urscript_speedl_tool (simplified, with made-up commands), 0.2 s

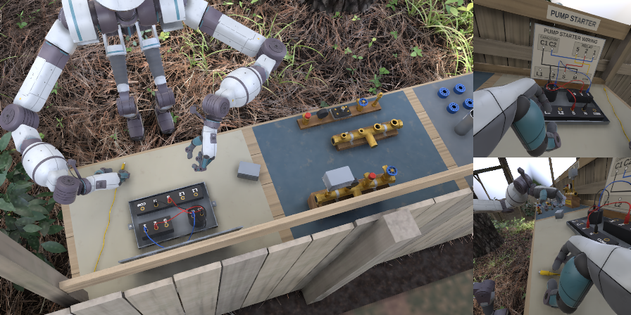R -397 1678 761, 9 74 67, 99 0 -13, 12, tips 24 36 134, 26 81 135, 9 55 92. L -84 1583 764, -59 75 -30, -45 0 89, 13, tips 24 -35 133, 26 -82 135, 9 -54 93. Base. Camera 1701, 6 89 45, 100 -6 0

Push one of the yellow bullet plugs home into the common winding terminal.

right: speedl(in_tool([0.000, 0.041, 0.071, 0.00, 0.00, 0.00]), a=5)
right: rq_move(230)
right: set_thumb([0.000, 0.000, 0.000])
right: set_index([0.000, 0.000, 0.000])
right: set_middle([0.000, 0.000, 0.000])
left: speedl(in_tool([0.000, 0.000, 0.000, 0.00, 0.00, 0.00]), a=5)
left: rq_move(227)
left: set_thumb([0.000, 0.000, 0.000])
left: set_index([0.000, 0.000, 0.000])
left: set_middle([0.000, 0.000, 0.000])
set_base([0.000, 0.000, 0.00])
